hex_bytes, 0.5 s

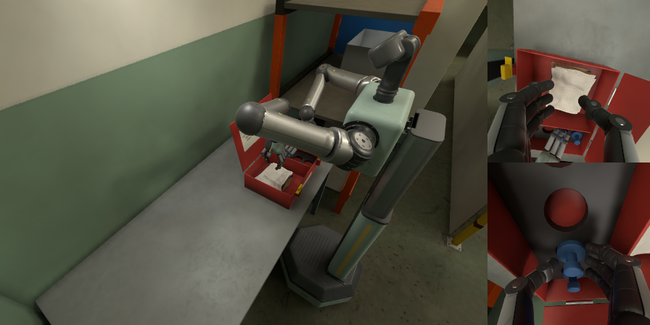R 276 921 1081, -31 93 22, -58 0 -82, 40, tips 0 -25 145, 23 34 146, 0 33 146, -23 34 146. L 139 781 830, 0 100 0, -89 0 45, 39, tips 0 24 145, 23 -31 147, 0 -33 146, -23 -30 146. Base. Camera 1016, -1 69 73, 100 1 0

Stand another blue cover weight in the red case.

7C47F8755800800800AF6800800800800800800800800800800800800800800800800800800B06800800800800800800800800800800800800800800800
